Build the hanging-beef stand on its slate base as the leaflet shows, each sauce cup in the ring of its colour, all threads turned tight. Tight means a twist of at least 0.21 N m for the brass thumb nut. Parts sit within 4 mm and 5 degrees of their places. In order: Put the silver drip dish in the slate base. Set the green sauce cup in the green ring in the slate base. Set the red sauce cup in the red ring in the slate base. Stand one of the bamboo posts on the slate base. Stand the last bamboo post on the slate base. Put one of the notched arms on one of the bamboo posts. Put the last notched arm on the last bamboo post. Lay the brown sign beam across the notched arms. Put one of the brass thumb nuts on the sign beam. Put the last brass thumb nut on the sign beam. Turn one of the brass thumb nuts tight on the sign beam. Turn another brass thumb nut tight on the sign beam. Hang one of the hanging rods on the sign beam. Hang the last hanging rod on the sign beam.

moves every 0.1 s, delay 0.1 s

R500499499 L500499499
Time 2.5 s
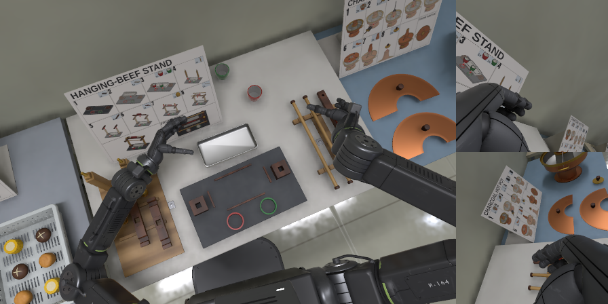C573 R559667331449550569585542532081t513490603i518589604m503590605r489590602l476588586e620631247 L472698322597502523523501403081t513510603i518411604m503411605r489410602l476412586e403723226

Rt500499500i500502500
Rt500493497i500508496m500505498r500502499
Rt499487493i500516491m500512493r500508496l499504497
Rt500483488i500521486m500514490r500512493l499509493
Rt499485489i500515489m500514490r500518487l498515486
Rt499491492i500510491m500511492
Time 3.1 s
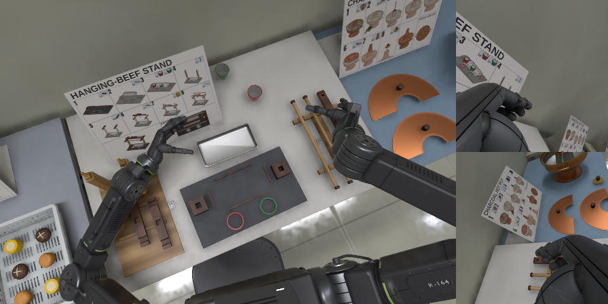C573 R559667331449550569585542532081t512478597i518600599m503599600r489597599l476590584e620631247 L472698322597502523523501403081t513510603i518411604m503411605r489410602l476412586e403723226

Rt500496496i500506494m500507495l499509491
Ri500505495m500504497r500504497
Rt501499499i500501498l500503496
Rl499503496 L498496498501499502500
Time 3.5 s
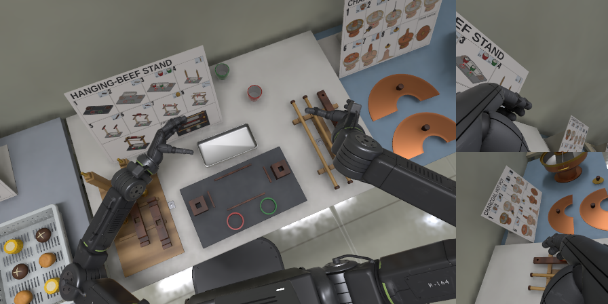C573 R559667331449550569585542532081t512469590i518611590m503610592r489610588l475601574e620631247 L472698322597502523523501403081t513510603i518411604m503411605r489410602l476412586e403723226

L495491496501498505500
L490484493502497509500
L486477491502496513500
Rl499503496 L483471489502495517500
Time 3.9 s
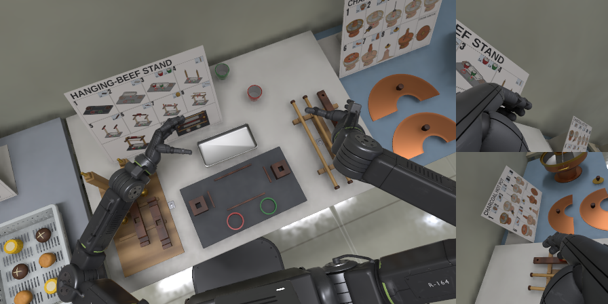C573 R559667331449550569585542532081t512469589i518610590m503611591r489611588l475603573e620631247 L470695321596507525525504403081t513510603i518411604m503411605r489410602l476412586e401719225

L480466488503495520500
L478463487503494522500
L477462487503494523500
L476463486503493523500
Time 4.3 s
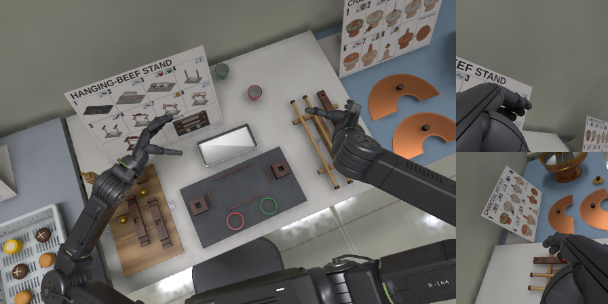C573 R559667331449550569585542532081t512469589i518610590m503611591r489611588l475604571e620631247 L463685318591528531529512405081t513510603i518411604m503411605r489410602l476412586e395709224

L475466486503493523500
L475469485503493523500
L474472484503493524500
L471476483503493524500
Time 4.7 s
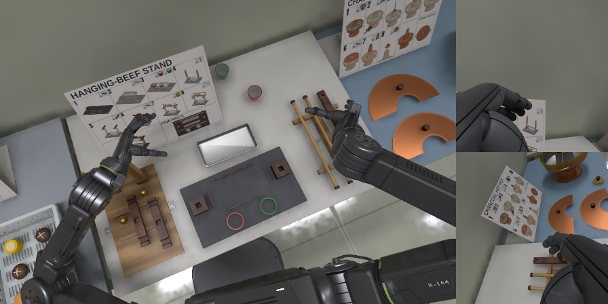C573 R559667331449550569585542532081t512469589i518610590m503611591r489611588l474604571e620631247 L455675314578549539532523408081t513510603i518411604m503411605r489410602l476412586e391699222

L468480482503494524500
L466485481503494523500
L464489480503494523500
L463493480503493523500
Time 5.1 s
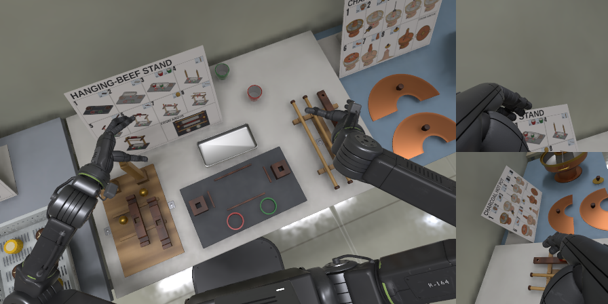C573 R559667331449550569585542532081t512469589i518610590m503611591r489611588l474604571e620631247 L445670309562564546531533411081t513510603i518411604m503411605r489410602l476412586e389693217

L464496480503493523500
L464498480503493524500
L464498480503493524500
L463498479503494523500
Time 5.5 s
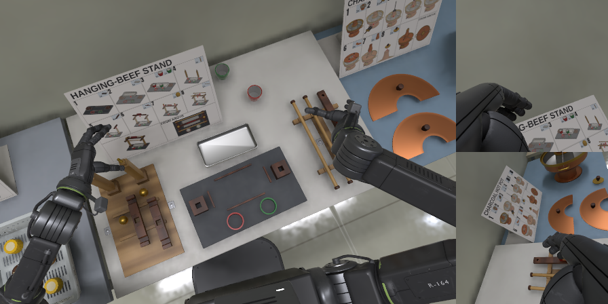C573 R559667331448550569585542532081t512469589i518610590m503611591r489611588l474605570e620631247 L431669302536577553527545415081t513510603i518411604m503411605r489410602l476412586e387686204

L462499479503494523500
L463499479503494522500
L466499481502494520500
L470499483502494518500
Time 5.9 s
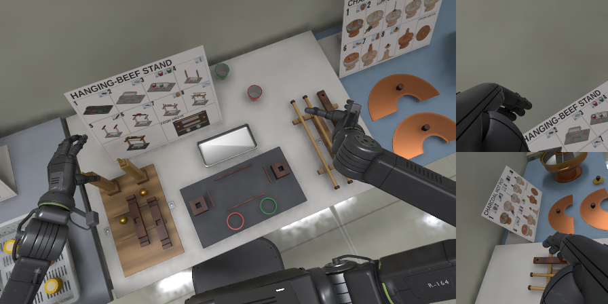C573 R559667331448550569585542532081t512469589i518610590m503611591r489611588l474605570e620631247 L418669296512581557521554419081t513510603i518411604m503411605r489410602l476412586e387678189

R501500499 L475500486502495516500
L480500488502496513500
L484500490501497510500
L489499493501498507500
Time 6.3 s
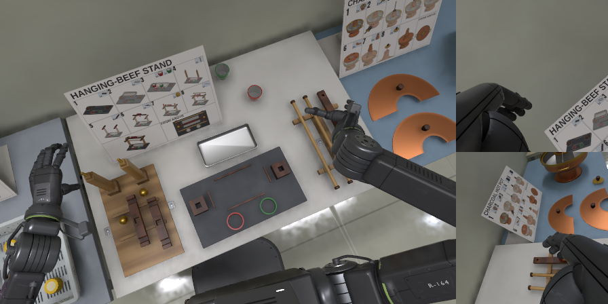C573 R559667331449550569585542532081t512469589i518610590m503611591r489611588l474605570e620631247 L410669292496581559516559420081t513510603i518411604m503411605r489410602l476412586e389674182

hold
hold
hold
hold
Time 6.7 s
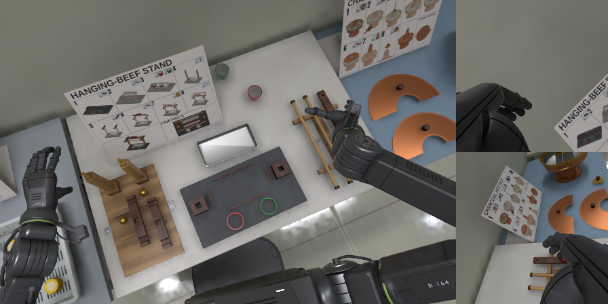C573 R559667331449550569585542532081t512469589i518610590m503611591r489611588l474605570e620631247 L407669290490580559513560421081t513510603i518411604m503411605r489410602l476412586e391672178

hold
hold
hold
L501499498
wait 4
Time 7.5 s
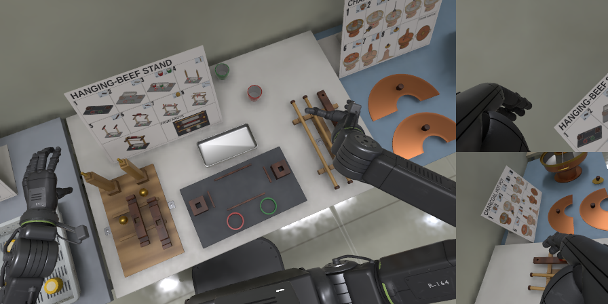C573 R559667331449550569585542532081t512469589i518610590m503611591r489611588l474605570e620631247 L407669290490580559513560421081t513510603i518411604m503411605r489410602l476412586e391671178

B495502500
B484506500
B469511500
B457515500
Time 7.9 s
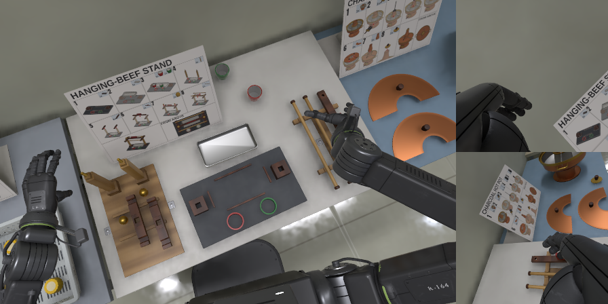C573 R559668325449551569585543532081t512469589i518610590m503611591r489611588l474605570e620631240 L407669285490580559513560421081t513510603i518411604m503411605r489410602l476412586e390671170

B452518500
B454517499
B461514499
B474509500
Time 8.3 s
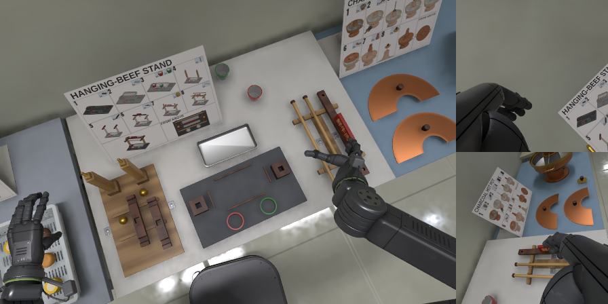C573 R556666301449550570585542532081t512469589i518610590m503611591r489611588l474605570e618631219 L404668261491580560513560421081t513510603i518411604m503411605r489410602l476412586e388671151

hold
hold
hold
hold
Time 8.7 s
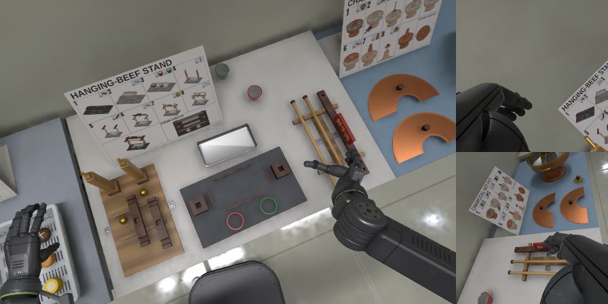C573 R557667301449551569585542532081t512469589i518610590m503611591r489611588l474605570e617631217 L404669261491580559513560421081t513510603i518411604m503411605r489410602l476412586e388671148

hold
hold
hold
hold
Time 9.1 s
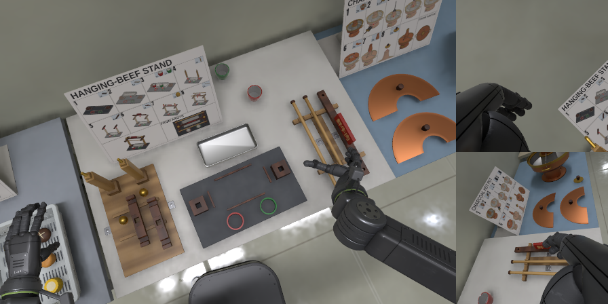C573 R556667300449550570585542532081t512469589i518610590m503611591r489611588l474605570e617631217 L404668259490580559513560421081t513510603i518411604m503411605r489410602l476412586e388671148

hold
hold
hold
hold
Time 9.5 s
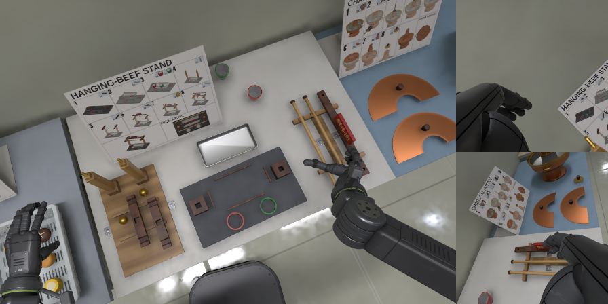C573 R556667300449550569585542532081t512469589i518610590m503611591r489611588l474605570e617631217 L404669260490580559513560421081t513510603i518411604m503411605r489410602l476412586e388671148

R502501500499501503500
R506503500497503509500e505505498
R510506501494506518500e511511495
R515509501491509528500e518519492
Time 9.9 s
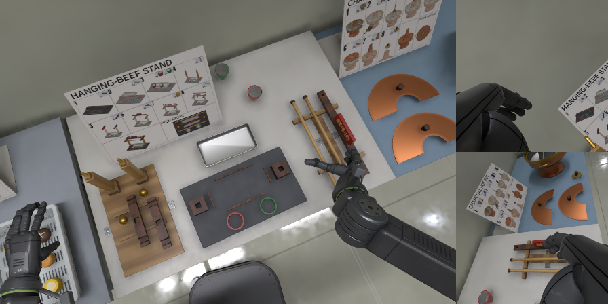C573 R557668300447549569583547530081t512469589i518610590m503611591r489611588l474605570e618632217 L404669260491580559513560421081t513510603i518411604m503411605r489410602l476412586e388671148

R517512502488512540500e524528492
R517515504485514551500e528537492
R515515508482517563500e530546493
R511513512479519573500e530556496
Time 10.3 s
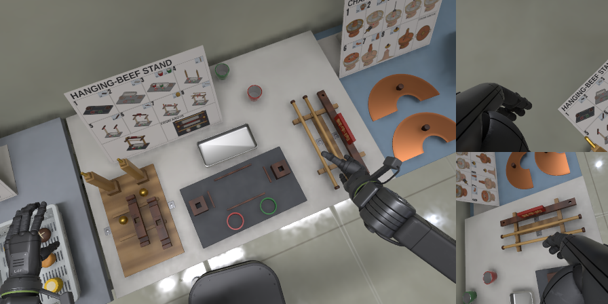C573 R562671302438532571555583511081t512469589i518610590m503611591r489611588l474605570e625640214 L404668260491580559513560421081t513510603i518411604m503411605r489410602l476412586e388671148

R507510518475520582500e527565503
R502508526471521588500e522571511
R498508536467522593500e514576522
R493511546460522595500e504578533
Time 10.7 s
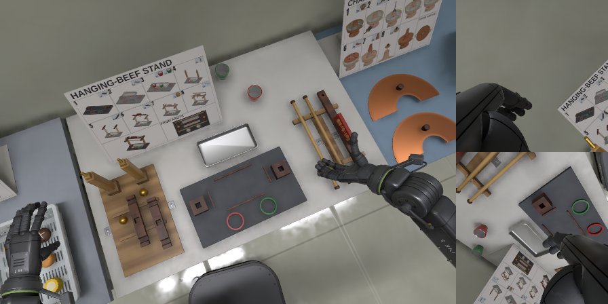C573 R564674308442497582466592479081t512469589i518610590m503611591r489611588l474605570e634660214 L404668260491580559513560421081t513510603i518411604m503411605r489410602l476412586e388671148

R485519556454522595500e493577545
R473532563446520590500e481569553
R455546566440518583500e467558563
R433558563434515572500e455543570
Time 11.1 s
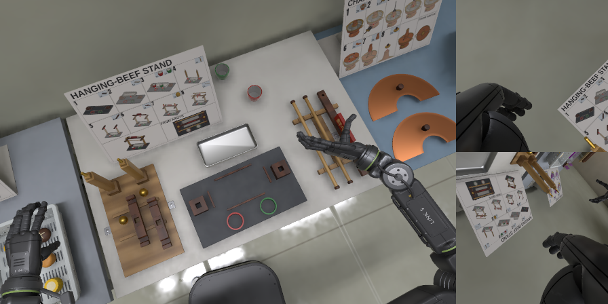C573 R558683330472505596405485473081t512469589i518610590m503611591r489611588l474605570e631689232 L405668260490580559513560421081t513510603i518411604m503411605r489410602l476412586e388671148

R412568553431512559500e445528572
R398574538429511546500e437513571
R392576520430511532500e432496567
R396574503434511518500
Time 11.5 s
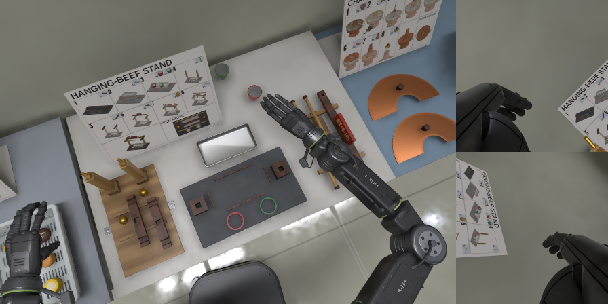C573 R528708345465558573432430523081t512469589i518610590m503611591r489611588l474605570e612696255 L404669260490580559513560421081t513510603i518411604m503411605r489410602l476412586e388671148

R409568489440513506500e428471552
R428559482447515496500e432462541
R448548479455517489500e436457532
R468537480463519485500e441457522
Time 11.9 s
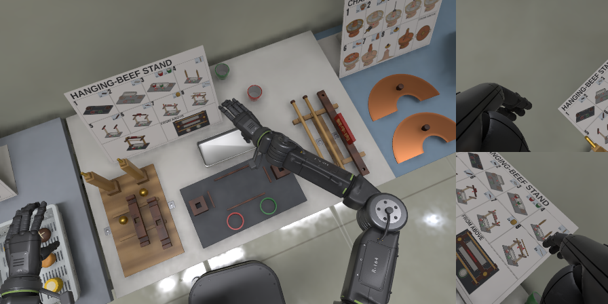C573 R503728340469589534440454566081t512469589i518610590m503611591r489611588l474605570e595690267 L404669260490580559513560421081t513510603i518411604m503411605r489410602l476412586e388671147

R483525483471519484500e447458515
R494515487479519484500e454462509
R501507491485517486500e460465505
R505502494489514488500e469473502
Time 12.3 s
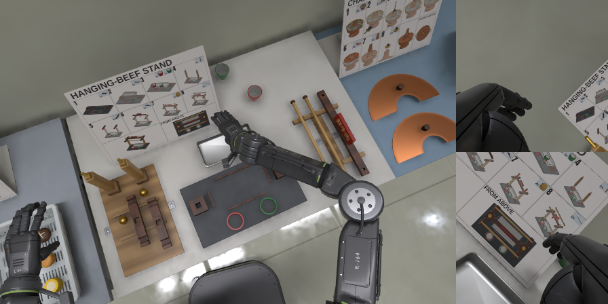C573 R498738334492600506454491588081t512469589i518610590m503611591r489611588l474605570e574674273 L404669260490580559513560421081t513510603i518411604m503411605r489410602l476412586e388671147

R505499496493510491500e477482501
R504499498e487491500
hold
hold
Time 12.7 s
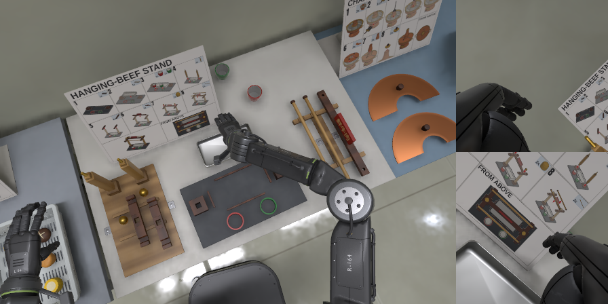C573 R499738333500600500461500592081t512469589i518610590m503611591r489611588l474605570e569669273 L404669260491580559513560421081t513510603i518411604m503411605r489410602l476412586e388671147

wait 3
R501499498
R502499498
hold
hold
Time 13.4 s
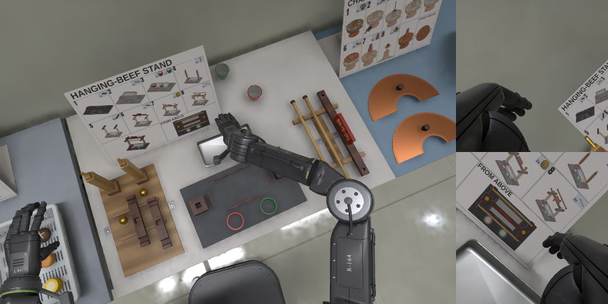C573 R499738333500600500461500592081t512469589i518610590m503611591r489611588l474605570e569669273 L404669260491580559513560421081t513510603i518411604m503411605r489410602l476412586e388671147

hold
R502508499500501500500t500502502i500496503m500497502r500496503l501498503
R502518499t500502501i500497501m500499500
R503529500t500505503i500496502m500498501
R503535500t500502502i501500500
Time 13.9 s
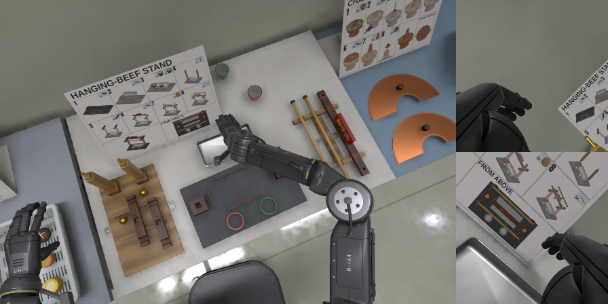C573 R500741333500600500462500593081t512470590i517607592m503609592r489608590l475603572e569671274 L404669260491580559513560421081t513510603i518411604m503411605r489410602l476412586e388671147

R502535500i500499501m500499501e492520503
R502531499t500503502i500497502m500498501e491517503
R501525499t500499500i500499501m500498502
R502519499t500501500m500500501
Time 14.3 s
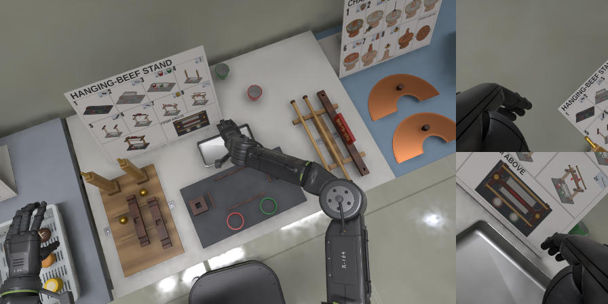C573 R500752333500600500462500593081t513473593i518605593m503608593r489607591l475603573e567677274 L404669260491580559513560421081t513510603i518411604m503411605r489410602l476412586e388671147

R501511499t500504503i500499501m500499501
R501505499t500500499i500501500
Rt500503502i500498501m500498501
Rt500497498i500501499m500500501
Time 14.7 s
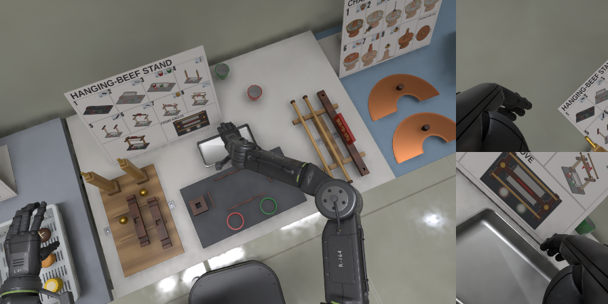C573 R500756333500600500462500593081t513475594i518605594m503607594r489607591l475603573e566679274 L404669260490580559513560421081t513510603i518411604m503411605r489410602l476412586e388671147

Rt500498499
hold
Rt500503503i500497503m500494504r500495504l501495505
Rt500504503
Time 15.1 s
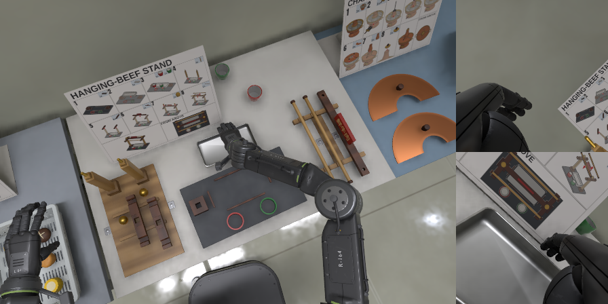C573 R500756333500600500462500593081t513473593i518606593m503606595r489607591l475602574e566679274 L404669260491580559513560421081t513510603i518411604m503411605r489410602l476412586e388671147

Ri500496503m500494504r500495504
Rt500503502i500495504m500495504r500495504l500496504
Ri500495503m500495503r500495504l500496504
Ri500495503m500494503r500494504l500496504
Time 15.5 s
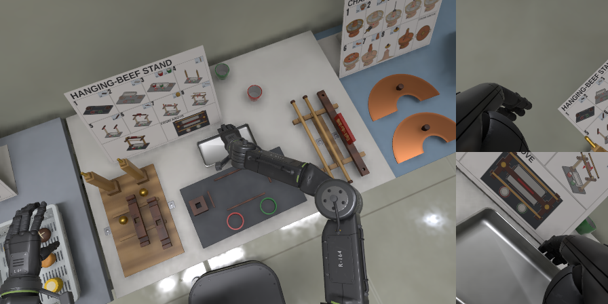C573 R500756333500600500462500593081t513477596i518601597m503599600r490601596l476597579e566679274 L404669260491580559513560421081t513510603i518411604m503411605r489410602l476412586e388671147

Rt500502501i500494503m500494503r500493504l500496503
Rt500503502m500495503r500493503l500495503
Rt500504503i500496503m500501500r500494503l500492505
Rt500504502i500497502m500502499r500494502l500496503
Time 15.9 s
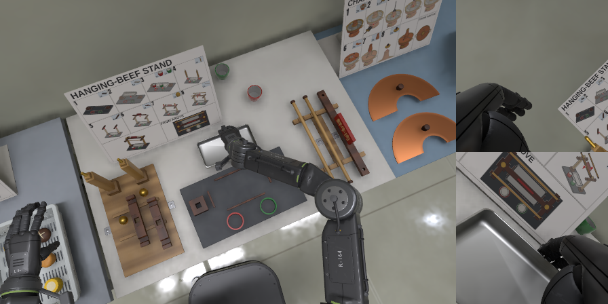C573 R500756333500600500462500593081t512480598i518595601m503594604r490593601l476590584e566679274 L404669260491580559513560421081t513510603i518411604m503411605r489410602l476412586e388671147

Rt500501500i500501499m500498500r500499500
Rt501505501i500498500m500496501r500499500
Rt500509503i500496501m500494502r500498500
Rt500510504i500495502r500498501
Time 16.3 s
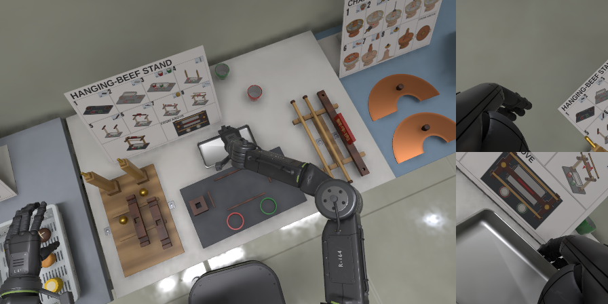C573 R500756333500600500462500593081t513484600i518594601m503593603r489593600l476588586e566679274 L404669260491580559513560421081t513510603i518411604m503411605r489410602l476412586e388671147

Rt499509503i500494502m500494501l500499500
Rm500494502r500497501
Rr500495501
Ri500493503
hold
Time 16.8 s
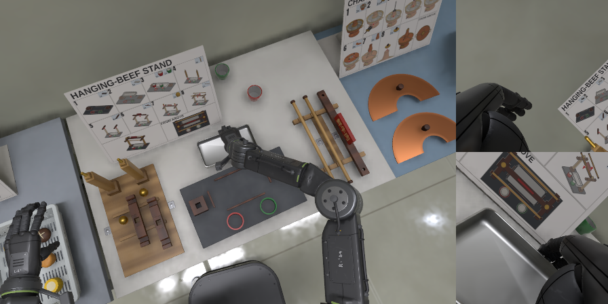C573 R500756333500600500462500593081t513485600i518595601m503593604r489593600l476587586e566679274 L404669260491580559513560421081t513510603i518411604m503411605r489410602l476412586e388671147

Rt498507502m500493501r501497501
R501499500
R501493500
R501485499
R502474496
R503466490t497506501r500496501
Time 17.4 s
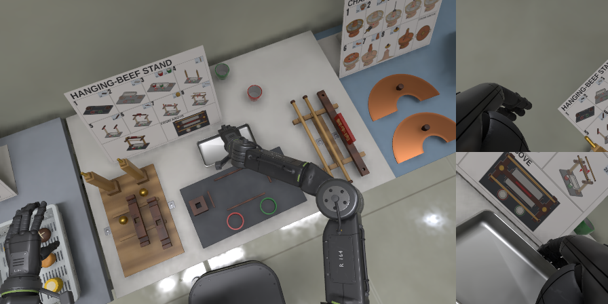C573 R500754333500600500462500593081t513484601i518595601m503593604r490594600l476587586e566678274 L404669260491580559513560421081t513510603i518411604m503411605r489410602l476412586e388671147

R508464476e520473495
R511469461500499500500e528472492
R515479448500498500500e532477491
R517489442e533483490
